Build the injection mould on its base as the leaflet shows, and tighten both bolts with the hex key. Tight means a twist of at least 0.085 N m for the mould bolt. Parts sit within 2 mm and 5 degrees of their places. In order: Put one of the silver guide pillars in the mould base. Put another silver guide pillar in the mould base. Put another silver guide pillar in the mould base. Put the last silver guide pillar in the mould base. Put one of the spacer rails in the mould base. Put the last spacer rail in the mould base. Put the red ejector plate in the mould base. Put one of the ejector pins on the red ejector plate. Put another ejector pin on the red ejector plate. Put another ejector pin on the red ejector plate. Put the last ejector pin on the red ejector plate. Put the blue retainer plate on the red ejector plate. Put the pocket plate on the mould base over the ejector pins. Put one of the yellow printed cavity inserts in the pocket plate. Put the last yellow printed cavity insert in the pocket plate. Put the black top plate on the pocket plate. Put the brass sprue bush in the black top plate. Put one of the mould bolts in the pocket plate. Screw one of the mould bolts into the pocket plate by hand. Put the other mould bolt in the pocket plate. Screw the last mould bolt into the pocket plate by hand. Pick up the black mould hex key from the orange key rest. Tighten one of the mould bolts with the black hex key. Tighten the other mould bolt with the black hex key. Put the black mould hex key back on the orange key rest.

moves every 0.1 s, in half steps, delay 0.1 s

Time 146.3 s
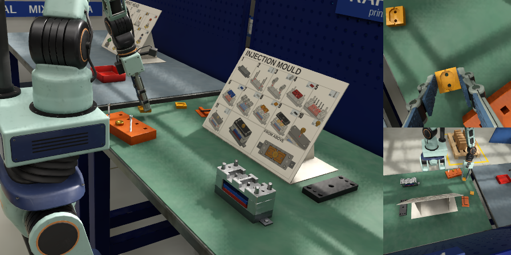C523 R472623589532594510528501404038e439483532

R554440404499532504500
R556440402499534504500
R555446400499536504500
R555452400497536504500
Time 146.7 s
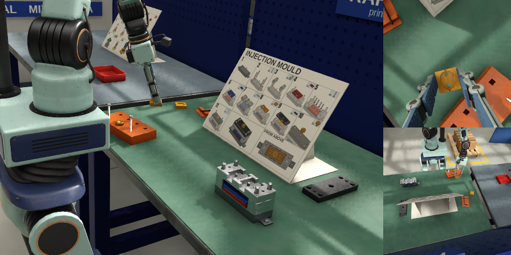C523 R483610568530595503504502400038e443473513

R557466398496534503500
R560482393496534503500
R560494391498534500500
R562498389498534498500
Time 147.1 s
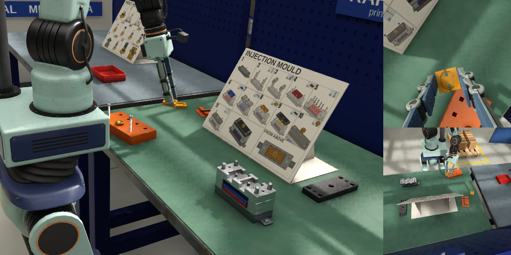C523 R496604544527596495478501402038e445469501

R562500391498532498500
R562500391496532501500
R562500389496534499500
R560500391496534497500
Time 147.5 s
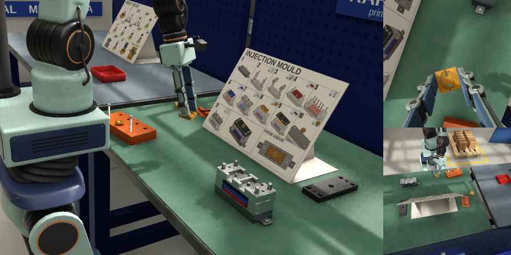C523 R509604520524596487454500411038e448468496

R562500389496534497500
R564500389497534496500
R564500389497532494500
R564500391495532495500
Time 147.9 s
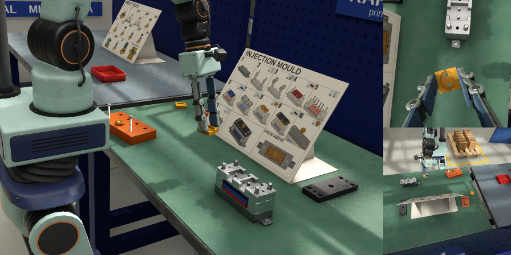C523 R522604495521596480433499426038e455469495

R561502395495532495500
R556510402495530495500
R544528424495522495500
R530544454497514496500
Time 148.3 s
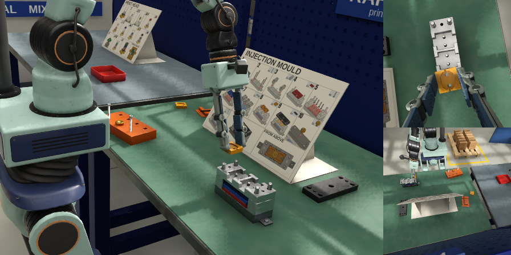C523 R534606473519594473418500443038e466473496

R515542478498506498500
R505530495
R500516502
R498504502
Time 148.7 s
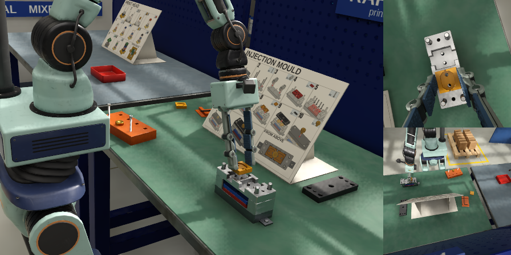C523 R537614468518594471415500447038e473477499

hold
hold
hold
R502504500
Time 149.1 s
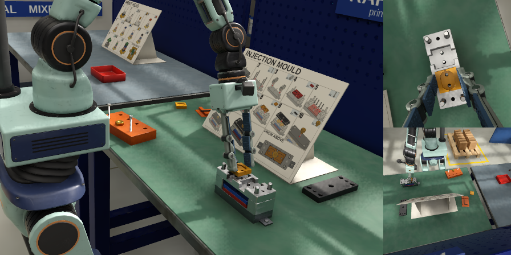C523 R537614468518594471415500447038e473477499

R502506500
R502508500
R500510500
R500512500
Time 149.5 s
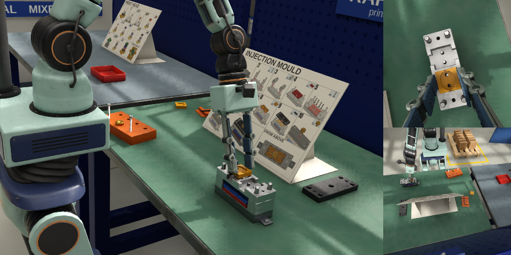C523 R537616468518594471415500447038e475478500

R500512500
R500512500
R500514500
R500510500
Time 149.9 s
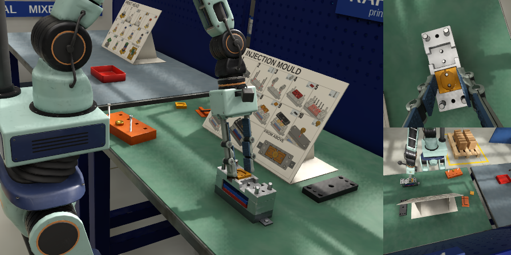C523 R537618468518594471415500447038e477480501

R500506500
hold
hold
R500500500
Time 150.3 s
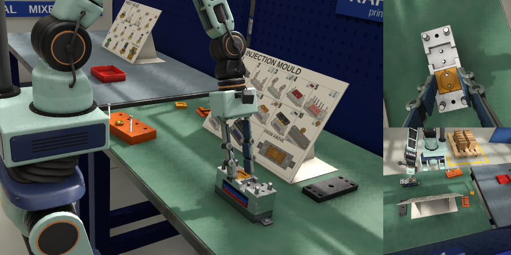C523 R537618468519594471415500447038e477480501

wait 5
R500500502500500500510
hold
R500500500
hold
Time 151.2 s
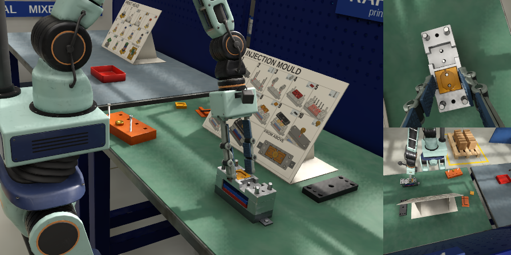C523 R537618468519594471415500447048e477480501

hold
hold
R500490500
R499478504
R493466523500496500500
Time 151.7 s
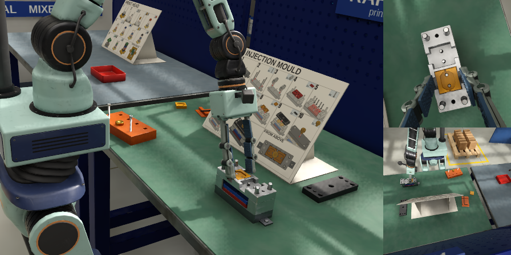C523 R537617468518594471415500447048e475479500

R488460548500490500503
R480472581500482502500
R474488608503478504500
R470498623503476504500
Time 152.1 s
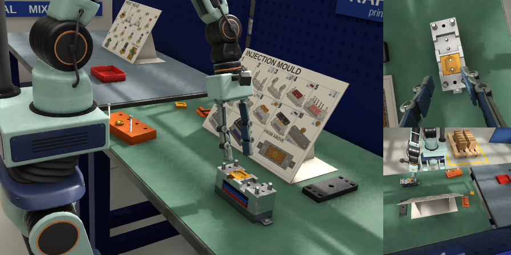C523 R534610482521594474421500439051e465474502

R468500627503474504500
R468500627503472504500
R470500627502472502500
R469502629502472502500
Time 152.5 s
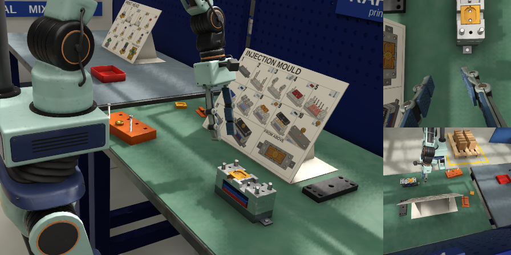C523 R528610510523595479435499424051e459475509

R469500629502474502500
R471500629502474502500
R470502625502474502500
R470502627502472502500
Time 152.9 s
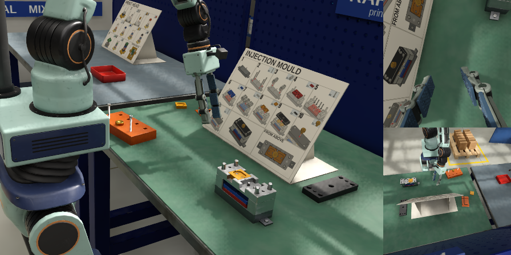C523 R521610538526595485452499413051e455477517

R468500627502472500500e497518535
R468500627502474500500
R471502629504474499500
R471510629502472500500
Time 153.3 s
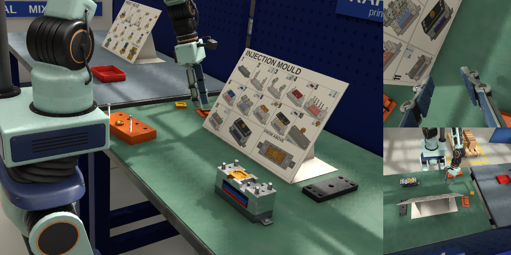C523 R514610566529595491470500405051e455482526

R470514627502472498500
R468522627502472498500
R470526623501472496500
R470528625501470496500
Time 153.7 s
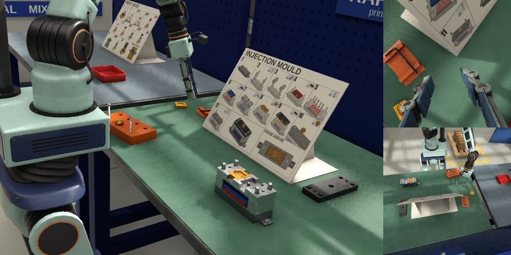C523 R508614594531595497491500400051e454492539

R470528625501472496500
R476532610502476498500
R480534589502480498500
R489530554502486498500
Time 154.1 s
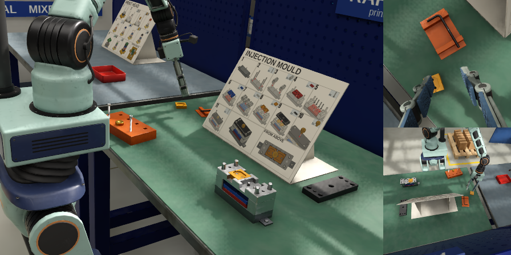C523 R502620620533594503510499401051e453506551

R495522523
R501510506
hold
hold
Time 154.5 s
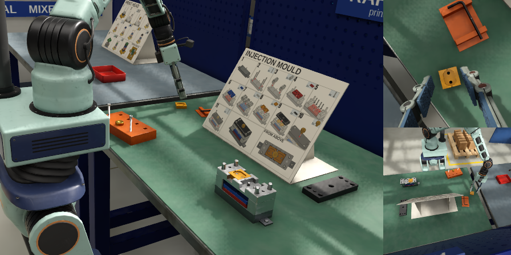C523 R501624625534594504514499401051e453510553

hold
hold
R500500500
R500504500
R500510498500498500500
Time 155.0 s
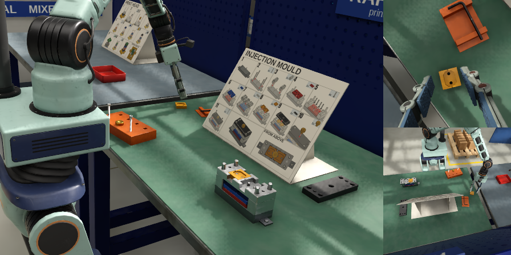C523 R501624625534594505514500401051e453510553

R502522498
R502534498
R500536500502500500500
R500526500
